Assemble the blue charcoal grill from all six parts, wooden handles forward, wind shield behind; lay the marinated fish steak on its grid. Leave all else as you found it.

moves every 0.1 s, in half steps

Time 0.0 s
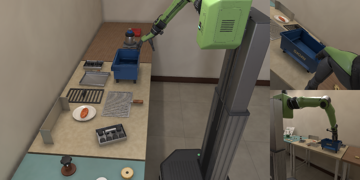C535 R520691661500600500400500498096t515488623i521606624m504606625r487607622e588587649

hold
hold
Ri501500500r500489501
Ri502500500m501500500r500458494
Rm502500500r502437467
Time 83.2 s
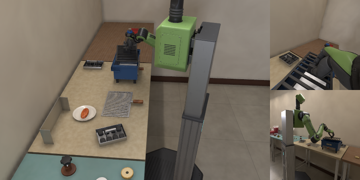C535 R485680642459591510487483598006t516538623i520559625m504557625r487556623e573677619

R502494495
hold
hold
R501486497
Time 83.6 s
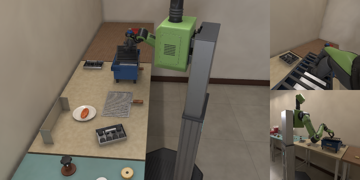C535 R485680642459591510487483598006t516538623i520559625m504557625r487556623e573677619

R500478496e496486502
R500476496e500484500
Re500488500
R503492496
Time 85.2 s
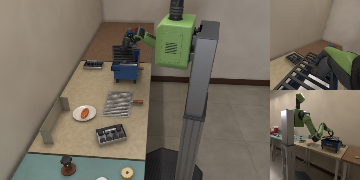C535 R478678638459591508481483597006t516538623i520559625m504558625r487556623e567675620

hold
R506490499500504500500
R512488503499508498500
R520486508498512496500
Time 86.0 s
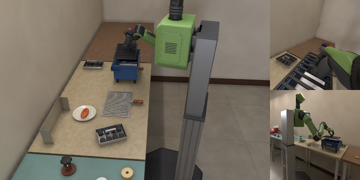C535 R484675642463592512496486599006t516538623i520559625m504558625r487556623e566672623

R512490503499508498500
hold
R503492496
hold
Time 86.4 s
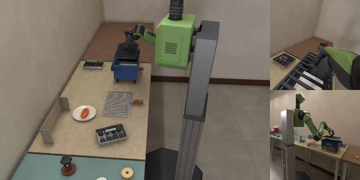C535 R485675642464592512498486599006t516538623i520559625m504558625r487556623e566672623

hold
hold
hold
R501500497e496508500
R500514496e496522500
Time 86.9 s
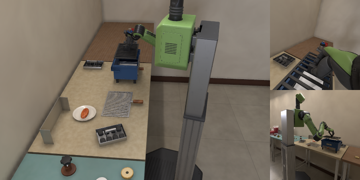C535 R485676642464592513498486599006t516538623i520559625m504558625r487556623e566672623

R502530495e496536500
R500540496e499544498
R501546497m500489494e502544499
R500544496e502544499
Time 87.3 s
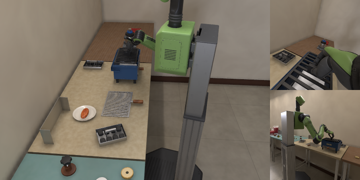C535 R485686642464592512498486599006t516538623i520559625m504557625r487556623e567680623

R502538495e497544499
R502536495e496544500
R500538496e496546500
R500540496e496546500
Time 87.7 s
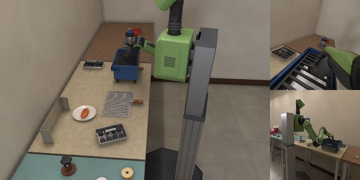C535 R485696642464592512498486599005t516538623i520559625m503557625r487556623e567690623

R500538496e496546500
R500536496e496544500
R500534496e494544501
R500524496e486544502
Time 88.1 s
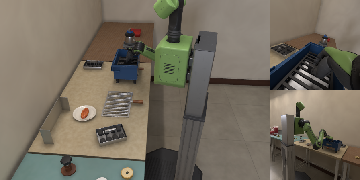C535 R485705642464592512498486599005t516538623i520559625m503557625r487556623e567699623

R502510495e489530501
hold
hold
hold
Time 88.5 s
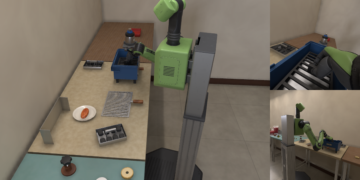C535 R485706642464592513498486599005t516538623i520559625m503557625r487556623e566703623

Rt501534480i500476488
Rt501533482i500477489
R499500498t500517493i500489496m501495498r500499500
Rt501500500i499500500m500501500r500501500
Rt500499500i500502500m500502500r500502500
Rt500497500i500502500m500502500r500503500
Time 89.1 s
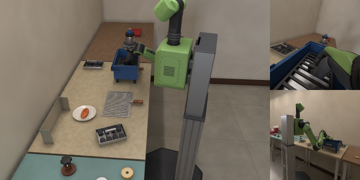C535 R485706642464592513498486599009t516536623i519561625m503559625r487557623e566703623

Rt500497500i500503500m500503500r500504500
Rt500492500i500506500m500507500r500509499
Rt499493501i501506500m500506500r500509499
Ri501502500r500505499
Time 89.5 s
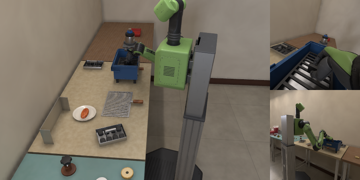C535 R485706642464592512498486599022t516529624i520567625m503566625r487566622e566703623

Ri501499500m501501500
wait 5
R498500501
hold
hold
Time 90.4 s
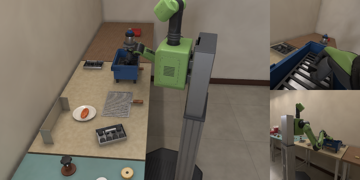C535 R484706642464592512498486599024t515527624i521566625m504567625r487567622e566703623

R500500500
R500494500
R500482500e500482500
R500464500e500464500
R500452500e498454501
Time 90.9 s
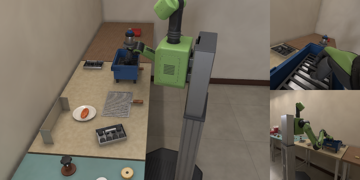C535 R484702642464592512498486599024t515527624i521566625m504567625r487567622e565699623

R502444499e495454503
R502446499e495454503
R501452502e498454501
R501462502e506454499
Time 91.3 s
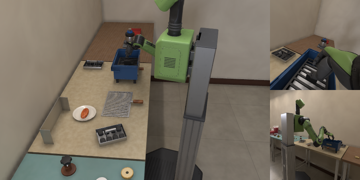C535 R484691642464592513499486599024t515527624i521566625m504567625r487567622e564689624

R501474502e510462498
hold
hold
hold
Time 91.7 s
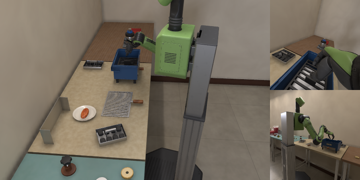C535 R485688642464592513498486599024t515527624i521566625m504567625r487567622e566684623

hold
hold
Rt500499500i500501500
Rt500493502i501509502m500504501r501497498
Rt499480502i502520502m500516502r501483488
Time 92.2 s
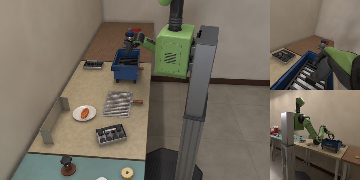C535 R485688642464592513498486599028t515525625i521569626m504568626r487566621e566685623

Rt500469500i502531500m501529501r502475470
Rt500469497i502528497m502532499r502478456
Ri501517497m502523498r502492461
Ri501507498
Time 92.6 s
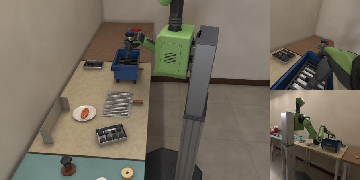C535 R485688642464592513498486599096t515490624i524603625m506603626r490539575e566685623

Rr500501492
hold
Rr500500499 B500500503
B500500513
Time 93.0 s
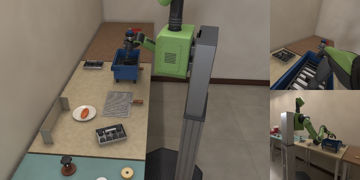C535 R484688642464592513498486599096t515488623i524606624m506606626r490540567e565685623

B500500529
R497500499 B500500546
R496500497 B500500560
B500500568
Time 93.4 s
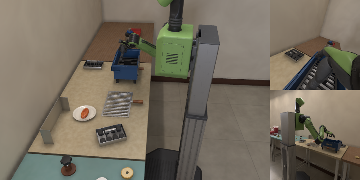C535 R470688632462592508486486598096t515488623i524606624m506606626r490540566e553685623

B500500570
B500500569
B500500562
B500500552
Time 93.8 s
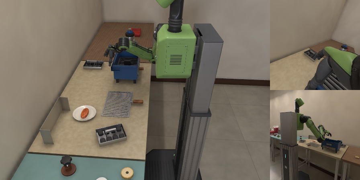C535 R450688612462592500467486593096t515488623i524606624m506606626r490540566e533685620

B500500536
B500500520
hold
R503500501
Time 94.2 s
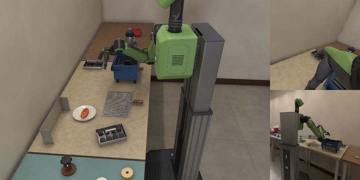C535 R444688604462592498460486591096t515488623i524606624m506606626r490540566e526685618

hold
hold
hold
R484506523503506496500t500505501i500493501m500495500
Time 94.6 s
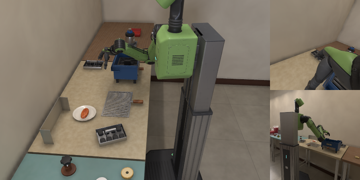C535 R445688604462592498461486591096t515488623i524606624m506606626r490540566e527685618

R470512550505512493500t500512501i500486501m500488499
R458514571507518492500t500513501i500487501m500489500
R456516583505520491500t500513500i500489500m500488500
R455516588505522491500t500512500i500489500m500488500
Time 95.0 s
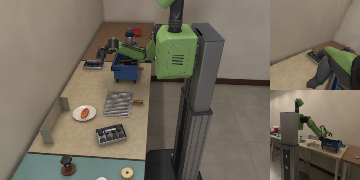C535 R437691618467594505470485594074t515502624i524590626m506593625r490540566e521682620

R459514590504522494500t500513500i500490500m500488500
R460512592502522495500t500512500i500489500m500488500
R461512594500522496500t500510500i500494500m500488500
R463512595498522496500t501508499i499495499m500496499r500500499
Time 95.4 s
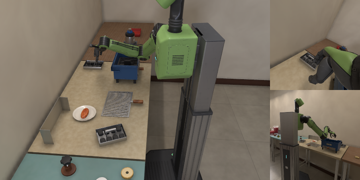C535 R428694637474596511485485598044t515517624i524576626m506577625r490540566e513678621

R466510596497522499500t500499500i500496500m500498500
R469508597496522500500t500503500i500496500m500497500
R471508598495522503500t501518496i499490498m500489497r500500498
R474510599494520505500t500505499i500497499m500498499r500500501
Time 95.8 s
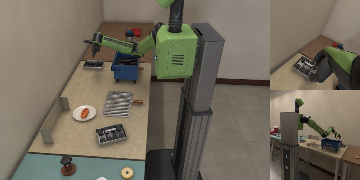C535 R421697657476597511501489599030t515525623i523570625m506570624r490540565e504672621

R477512595495520507500t500495501i500503500m500502501r500500501
R481522586493516508500
R485534571493512508500i500503501m500502501
R491546542495506507500
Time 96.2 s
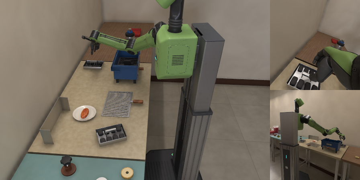C535 R416701675473596508513495599037t515521624i523573625m506572625r490540566e496666621

R498548514
R500532500
R502512499501498502500
hold
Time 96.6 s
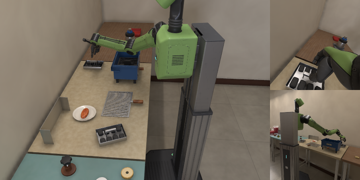C535 R415708677471595507513497599037t515521624i523573625m506573625r490540566e495667620

hold
hold
hold
R497530499498498501500
R495560498496496502500
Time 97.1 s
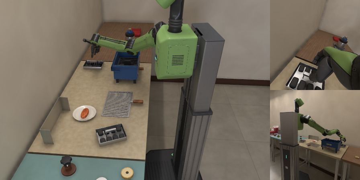C535 R415710677471595507512497599037t515521624i523573625m506573625r490540566e495667619

R495566498495494503500
R496550500497496504500t500505500i500496500m500496500
R497534499t500506500i500495500m500495500
R500522500498498501500t500506500i500495500m500495500
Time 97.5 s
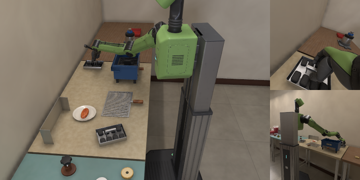C535 R414722676469595503509500600030t515524624i523569626m506570625r490540566e494669617

R500510500t500501500i500499500m500499500
R499504498t500507498i500496499m500497499r500500499
Rt500502500i500498500m500498500r499500500
Rt500505499i500497499m500497499r500500499
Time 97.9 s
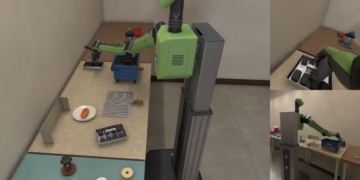C535 R414723676469595502509500600021t515530624i523565625m506566625r490540566e493668616

Rt500499501i500498501m500498501r500500501
Rt500502500i500496500m500496500
Rt499502500i500496500
Rt500504500i500494500m500495500
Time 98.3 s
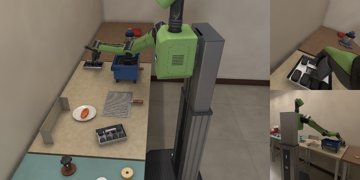C535 R414723676469595502509500600016t515531624i523562625m506562625r490540566e493668616

Rm500496500
Rt500503500i500500499m500495500
Rt500503500i500502499m500501500
Rt500501500i500498500m500499500
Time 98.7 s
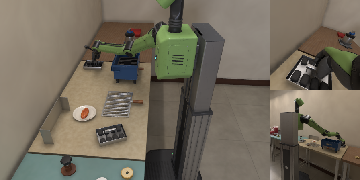C535 R414723676469595502509500600011t515534624i524560625m506560626r490540566e493668616

Rt501509497i499492499m500494497r500500498
R500500500t502517493i498488496m499489495r500500497
Rt502522491i498487495m499488494r500500497
Rr500500497
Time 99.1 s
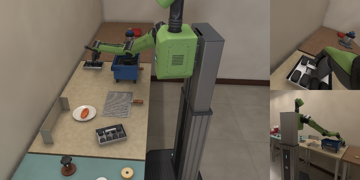C535 R414723676469595502509500600007t515536624i524558625m506558625r490540563e493668616

Rr500500497
Rr500500497
Rr500500497
hold
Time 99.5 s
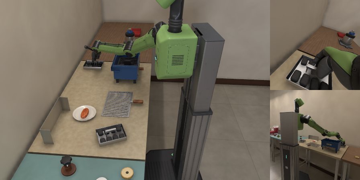C535 R414723676469595502509500600007t515536624i524557625m506558625r490540559e493668616

Rr500501497
hold
R499498498
Rr500501499
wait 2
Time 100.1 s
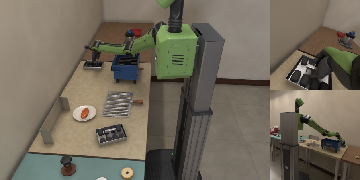C535 R414723676469595502509500600007t515536624i524557625m506558625r490542556e493669616

R499486498
R497472499502502499500
R498454501503504501500
R501440502502506499500
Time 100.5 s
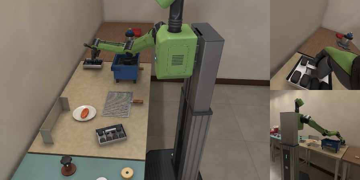C535 R414717676469595504511499599007t515536624i524557625m506558625r490542556e494668617

R503428507502508499500
R504420513502510499500
R505428515499512498500
R506442513497512499500
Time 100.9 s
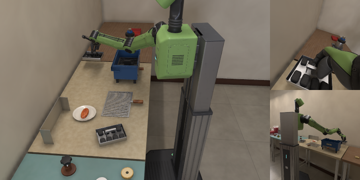C535 R415703679471595506518499598007t515536624i524557625m506558625r490542556e493664620

R505468506
R503486501
hold
R500496500
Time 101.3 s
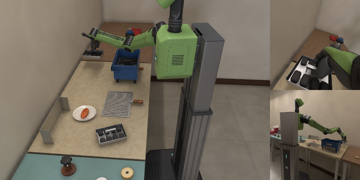C535 R415700680471595506520500598007t515536624i524557625m506558625r490542556e492662621

hold
hold
R501488497e500492500
R501472497e500476500
R502454499t504522491i497488495m499490495r500501499e501460502
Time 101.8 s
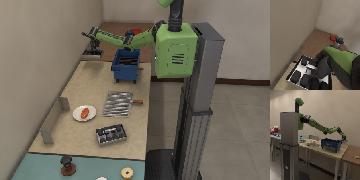C535 R415698680471595506520500598007t515536624i524557625m506558625r490542556e492660621

R502444499e501454502
R501442497e499454503
R499448498e500456500
R500454500e500458500
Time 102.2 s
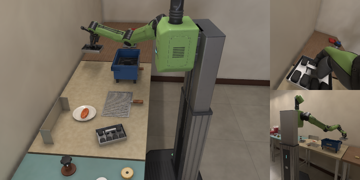C535 R415687680471595507520499598007t515536624i523558625m506558625r490543555e492650621

R502460499e500460500
R501458497e502460499
R501464497e502460499
R501478497e502472499
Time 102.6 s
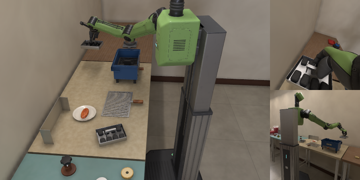C535 R415679680471595507520499598007t515536624i523558625m506558625r490543555e492642621

hold
hold
hold
hold
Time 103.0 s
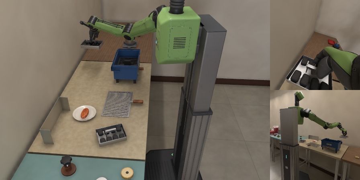C535 R415679680471595506520499598007t515536624i523558625m506558625r490543555e492640621

hold
B494500496
B481500484
B465501470
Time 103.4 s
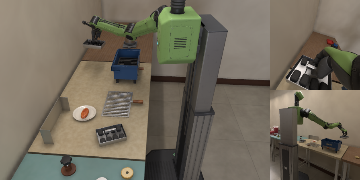C535 R423679684472596507523499597007t515536624i523557625m506558625r490543555e497640622

R515492504 B453502458
R518490505 B446502454
B446502455
R496494495501500502500 B452502460
